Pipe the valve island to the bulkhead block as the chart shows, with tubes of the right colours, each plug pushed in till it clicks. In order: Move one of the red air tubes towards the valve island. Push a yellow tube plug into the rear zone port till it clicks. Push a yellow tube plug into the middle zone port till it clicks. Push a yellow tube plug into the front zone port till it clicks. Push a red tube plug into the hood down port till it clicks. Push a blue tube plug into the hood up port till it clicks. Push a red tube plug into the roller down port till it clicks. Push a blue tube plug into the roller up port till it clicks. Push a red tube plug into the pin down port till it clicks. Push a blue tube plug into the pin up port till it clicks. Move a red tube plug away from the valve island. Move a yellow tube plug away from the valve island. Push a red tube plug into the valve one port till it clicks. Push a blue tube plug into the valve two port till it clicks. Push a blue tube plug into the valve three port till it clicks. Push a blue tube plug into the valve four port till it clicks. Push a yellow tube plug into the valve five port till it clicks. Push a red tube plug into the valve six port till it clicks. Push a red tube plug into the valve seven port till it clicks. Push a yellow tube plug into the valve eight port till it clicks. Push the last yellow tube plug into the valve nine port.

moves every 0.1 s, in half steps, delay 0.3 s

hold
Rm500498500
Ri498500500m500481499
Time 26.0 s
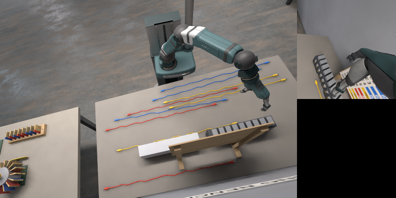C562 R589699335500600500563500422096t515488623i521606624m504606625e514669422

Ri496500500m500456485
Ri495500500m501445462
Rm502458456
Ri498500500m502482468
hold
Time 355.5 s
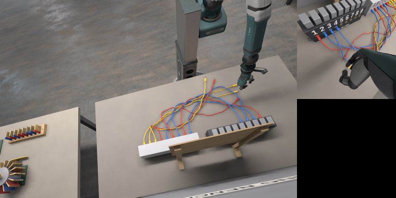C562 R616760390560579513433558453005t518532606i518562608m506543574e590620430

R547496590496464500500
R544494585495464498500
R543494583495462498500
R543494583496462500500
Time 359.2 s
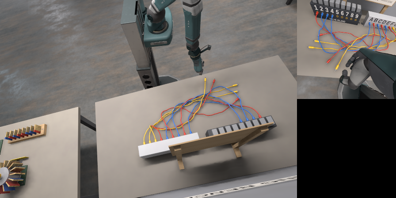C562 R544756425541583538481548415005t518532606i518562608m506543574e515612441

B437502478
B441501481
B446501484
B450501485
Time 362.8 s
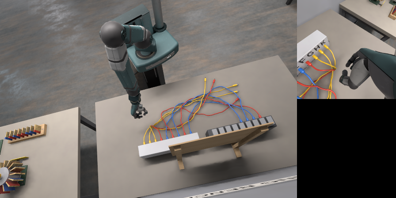C562 R444756342553583484417548474005t518532606i518562608m506543574e443612376

R512500498500494500500 B500500500
R526502497499488503500
R538504495497480504500
R550504495497474504500
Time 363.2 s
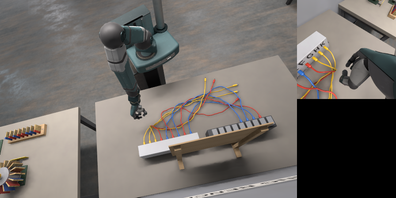C562 R444756342553583483416548474005t518532606i518562608m506543574e443612375

R562504496496470505500
R571506496496466505500
R574506498496464505500
R576506502496464505500
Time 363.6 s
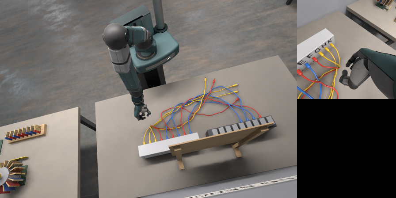C562 R451756341553584489420546462005t518532606i518562608m506543574e448613373

R575504504495464503500
R576504506495464503500
R577504508495464503500
R576506511495464503500
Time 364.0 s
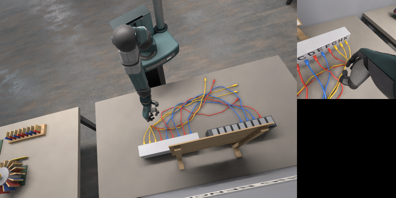C562 R466758341551586500431542441005t518532606i518562608m506543574e457614371

R576506513495464503500
R575506516495464503500
R575504520493466504500
R574504523492466502500
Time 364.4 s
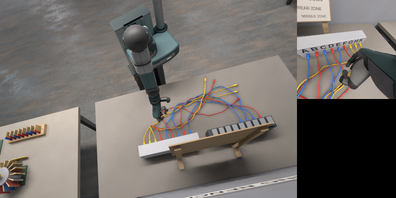C562 R481759343547588510447537423005t518532606i518562608m506543574e467616370

R573506529493464504500
R571506530493464504500
R570506532495466503500
R570504537494466501500
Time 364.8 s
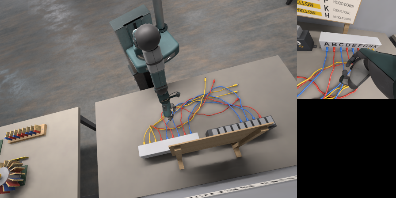C562 R495760347541590518469532411005t518532606i518562608m506543574e478617371

R568504540492464502500
R564506542492464502500
R563506545492464502500
R563504548492464502500
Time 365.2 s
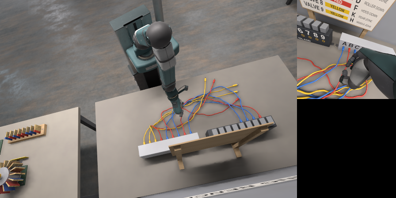C562 R509762354533592523493527404005t518532606i518562608m506543574e489619374

R560504551494466501500
R558506555493466499500
R556506556491464500500
R553504560491464500500
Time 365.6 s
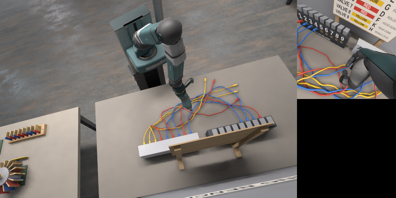C562 R522763363524594525519521404005t518532606i518562608m506543574e499620379

R550504562491464500500
R546506564493466499500
R547504565493466499500
R544504567493464499500
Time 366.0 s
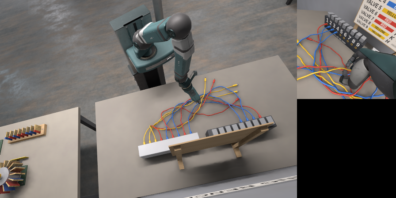C562 R533764374516596524543515411005t518532606i518562608m506543574e508622386

R540504569490464499500
R538506570492464498500
R538506573492466498500
R536504574492466498500
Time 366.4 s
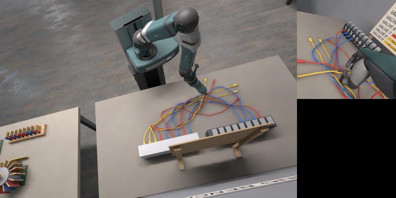C562 R542765387510597522565510425005t518532606i518562608m506543574e516624395

R532504576492464498500
R527504574492466498500
R522504565494470497500
R517502552495478498500
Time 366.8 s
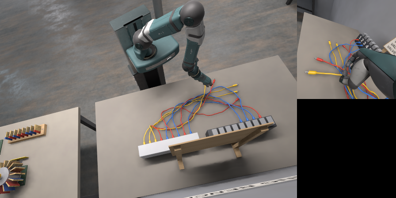C562 R550766401506598517582505444005t518532606i518562608m506543574e523626405

R512502539497484499500
R508502527499490498500
R503500514499494498500
hold
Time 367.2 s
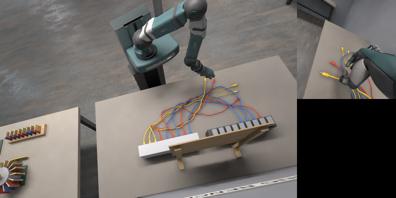C562 R555767414504599512593501463005t518532606i518562608m506543574e527627415

hold
hold
R500518500
R502536499
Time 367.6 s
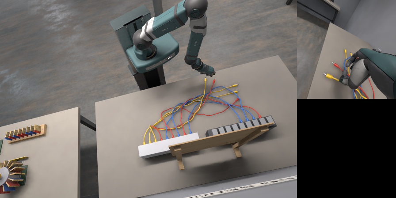C562 R556767418504599511595500468005t518532606i518562608m506543574e528627417

R504554498
R503566496
R501570497
R501568497
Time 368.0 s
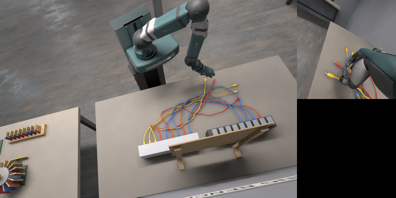C562 R556773418504599511595500468005t518532606i518562608m506543574e530631417

R499558498
R497548499
R499538498
R500530500
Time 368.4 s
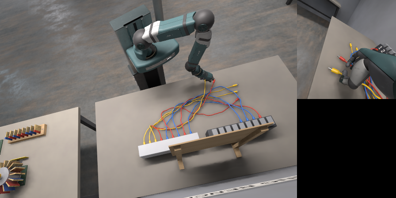C562 R556787417504599511595500467005t518532606i518562608m506543574e537646415

R500520500
R499514498
R499512498
R500510500
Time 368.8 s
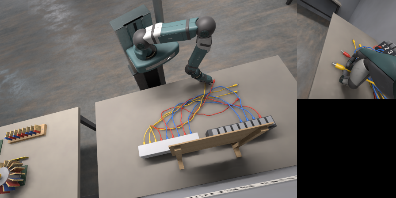C562 R556795417504599511595500467005t518532606i518562608m506543574e540656415

hold
Rt500504500i501495500
hold
hold
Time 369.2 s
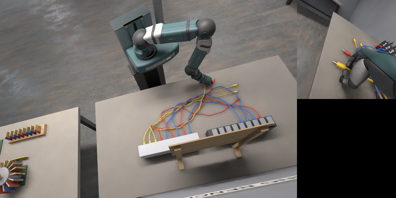C562 R556797417504599511595500467005t518532606i518562607m506543574e540658415

Ri500496501
Rt500502501i500496501
Rt500497501i500496501
Ri500496500
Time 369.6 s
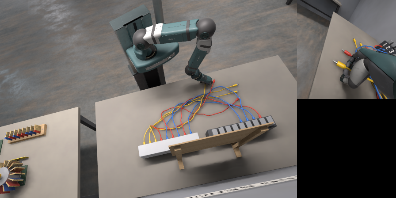C562 R556797417504599511595500467000t518536606i519557607m506543574e540658415

Ri501495500
hold
Ri500496500
Ri500496499
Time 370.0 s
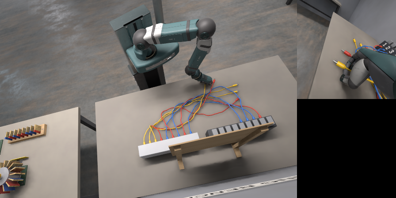C562 R557797417504599511595499467000t518534606i519554608m506543574e540658415

Ri500498499
Rt500504499i501497499m500500499
Rt500507498i501494497m500500497
Rt500509496i501492495
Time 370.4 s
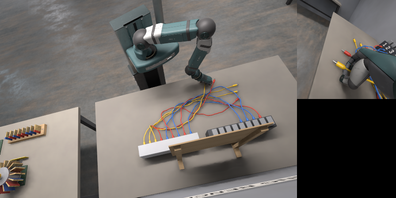C562 R557797417504599511595499467000t518533606i519551608m506543574e540658415

Rm500500497
Rm500500497
Rt500508497m500500497
Ri498493496m500500497
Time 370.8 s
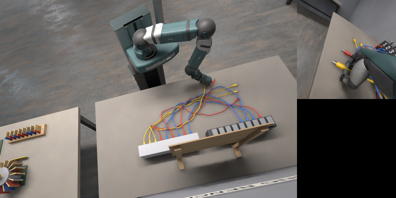C562 R556797417504599511595500467000t519535605i521551607m506543571e540658415

Rm500500497
Ri499492496m500500497
Rm500500497
Rm500500497
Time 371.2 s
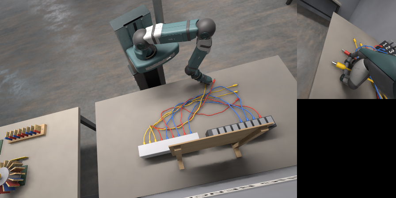C562 R556797417504599511595500467000t519535605i521551607m506543568e540658415

Rm500501498
hold
Rm500501499
hold
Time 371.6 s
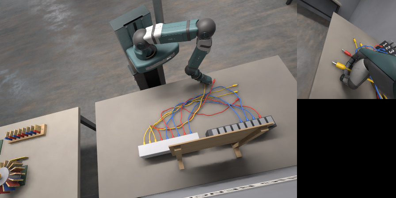C562 R556797417504599511595500467000t519535605i519551607m506544564e540658415

hold
hold
hold
hold
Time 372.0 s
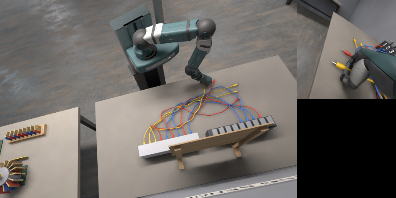C562 R556797417504599511595500467000t519535605i519551607m506545563e540658415

hold
hold
hold
hold
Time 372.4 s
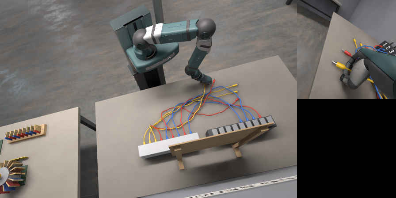C562 R556797417504599511595500467000t519535605i519551607m506545563e540658415

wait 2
Rt500510496i502490495
R499502498t501513493i503487492
R499496498t501514493
R500490500
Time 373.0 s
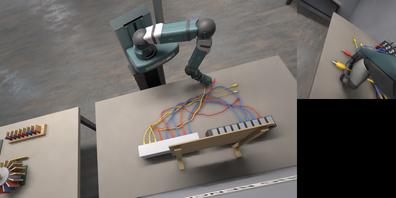C562 R556797417504599511595500467000t519535605i519551607m506545563e540658415

R501476502502502499500t500512494i502488493
R499464503503502501500t500508497i502492496
R502446504503502501500t500506498i501493497
R506430506505504502500
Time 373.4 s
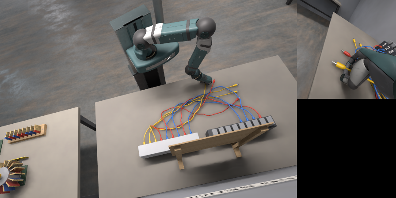C562 R556795417504599511594500467000t519535606i519551607m506545563e540657415

R511414512508508502500t500507497
R514406522513510502500
R522420536519516506500t500509496i502491495
R529440548524520507500t500510495i502490494
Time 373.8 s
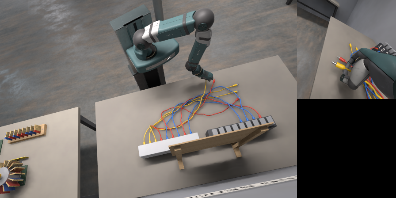C562 R557783418504599514593501464000t518535606i519551608m506545563e537645416

R533470552525524509500t500512494i502489493
R533494548525524509500t501513493i503488492
R527502533520522507500t501515492i503487491
R519502517516520505500i503486490
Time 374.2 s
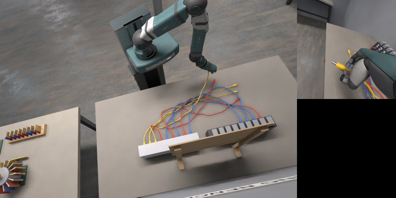C562 R562767427503596528588511454000t518535606i519551608m506545563e528628422

R511500508511516503500
R507500501506510503500t500511494i502489493
R504500498503504501500t500507497i502493496
R502500499
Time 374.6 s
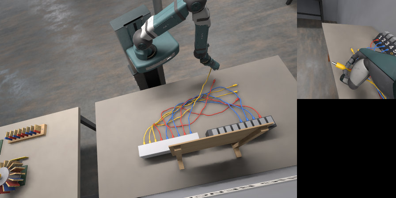C562 R567767433504591541579522442000t518535606i519551608m506545563e528627427

hold
R500500500500500500500
hold
B500500499
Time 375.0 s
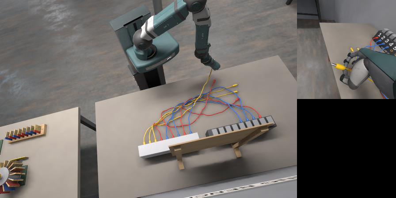C562 R568767434505590542577524440000t518535606i524550608m506545563e528627427

B500500493
B499500482
R499500498 B498500469
B498500459
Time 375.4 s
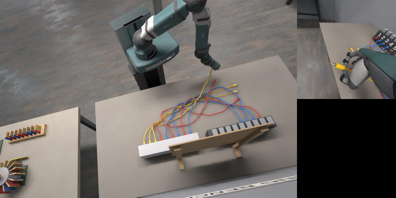C562 R568767433505590542576524440000t518534607i524550608m506545563e528627427

R499500498 B497500450
B497500441
R499500498500502500500 B496500433
B496500428
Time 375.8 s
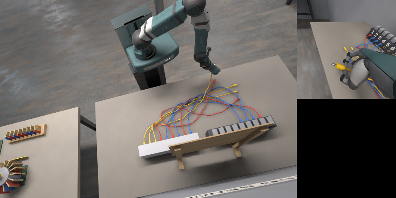C562 R566767422509591542570524433000t518534607i524550608m506545563e526627421

B496500424
B496500421
B496500420
B496500421
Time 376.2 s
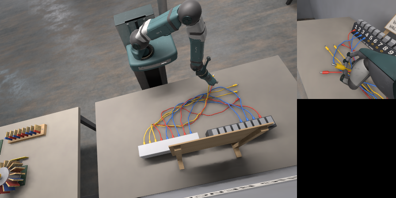C562 R559767401517590539555524420000t518535607i524550608m506545563e520627408

B496500424
B496500428
B496500434
B496500441
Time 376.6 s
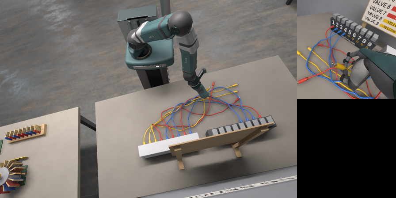C562 R546767378526590534534524409000t518535607i524550608m506545563e509627395

B497500450
B498500460
B498500471
R500500500 B499500482
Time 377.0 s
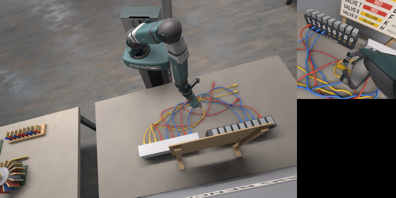C562 R531767363532590528516524404000t518535607i524550608m506545563e498627386

hold
R501500502
R500500500
hold
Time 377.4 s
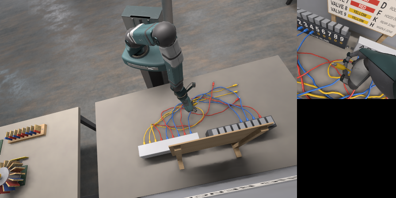C562 R525767358534590526509524403000t518534607i524550608m506545563e492627382

hold
R506500503504504498500
R515500506505506497500
R524500507510510497500
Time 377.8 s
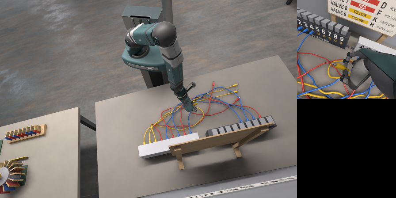C562 R525767358534590526509524403000t518534607i524550608m506545563e492627382

R533500510513514495500
R542500514518520495500
R550502516519524494500t500508496
R554502516520528496500t501510495i497493495
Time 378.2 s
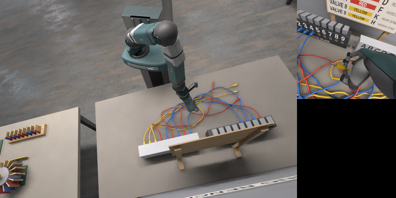C562 R529767360538588529504530405000t518534607i524550608m506545563e494627383

R555502518520528496500t501511494i497492494
R555500518520528496500t501513493i499489493
R555502518520530498500t501514493i503487492
R557502517520530498500t501515492i503486491
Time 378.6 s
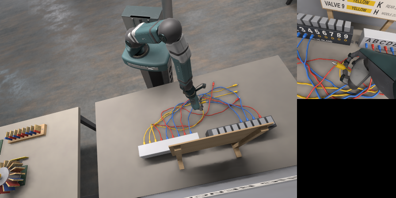C562 R540768363547582533488543411000t518535606i521551608m506545563e498628387

R554502516518530499500
R553504514516530500500
R553504514517530502500
R553506514515530503500
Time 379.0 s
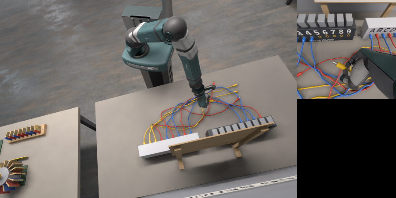C562 R553768366556576534470556423000t518535606i519551607m506545563e503630391

R552508512515530503500
R551508511513532502500
R550510509513532502500
R549512503512532505500
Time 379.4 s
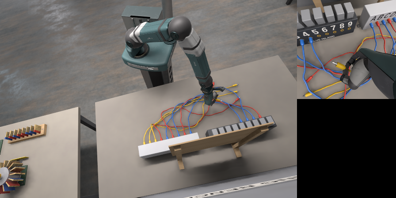C562 R564769369562573529453564439000t518535606i519551607m506545563e509634395

R546518500512532505500
R542528489509534504500t501514493i502488492
R538540477509534504500t502515492i503487491
R534548463507534505500t501514493i502488492
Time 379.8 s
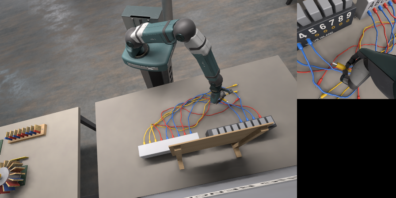C562 R575771370566573521439567458000t518535606i519550607m506545563e514640397

R530550451506532503500t502515492i503487491
R522538445504522503500
R513524445500512500500
R509512450499508498500t501514493i502488493
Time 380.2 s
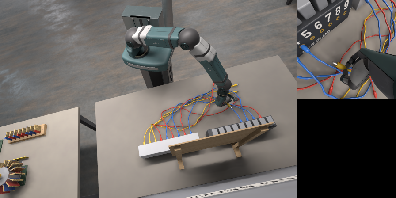C562 R584781363567574508428567480000t518535606i520550607m506545563e518653396

R507506459499506498500t501512494i502489494
R504502470500504500500t500508496i501493496
R503502480500502500500i501493496
R501500490499502498500t501508496
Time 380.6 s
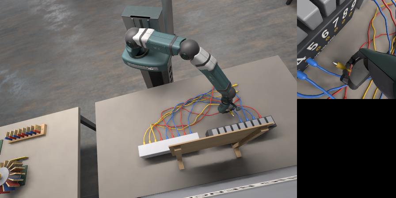C562 R587785352567574503426566487000t518535606i520550607m506545563e519665391

hold
hold
hold
hold
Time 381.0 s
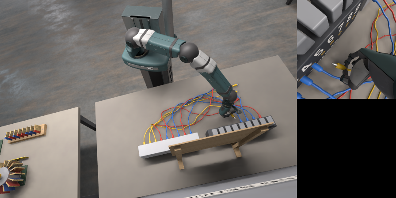C562 R587786349567574501426567489000t518535607i522550608m506545563e518668390

R500498500
R498494501
R495488503
R490480508501502502500
R485470510502502504500
R475458513502502504500
